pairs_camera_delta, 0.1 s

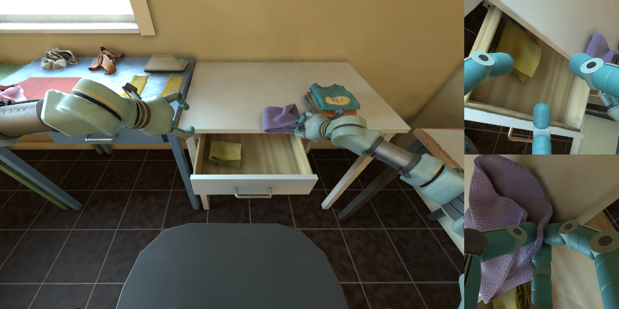R 269 -112 727, -19 -22 96, 13 96 25, 3, tips 0 -11 144, 8 5 143, -7 4 143. L -142 -98 527, 33 -10 94, 27 -94 -20, 56, tips 0 35 147, 31 -18 147, -32 -18 147. Base. Head 0 49. Camera 1293, 0 -66 -75

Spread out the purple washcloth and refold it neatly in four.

R: position x=-1 y=-4 z=-3 grip=-3 thumb thumb_x=+0 thumb_y=+7 thumb_z=-4 index index_x=-9 index_y=-5 index_z=-6 middle middle_x=+8 middle_y=-5 middle_z=-5 | L: position x=+0 y=+0 z=+0 grip=-1 thumb thumb_x=+0 thumb_y=+0 thumb_z=+0 index index_x=+0 index_y=+0 index_z=+0 middle middle_x=+0 middle_y=+0 middle_z=+0 | base forward=+0 left=+0 turn_left=+0.0 | head pan=-0.2 tilt=+0.0
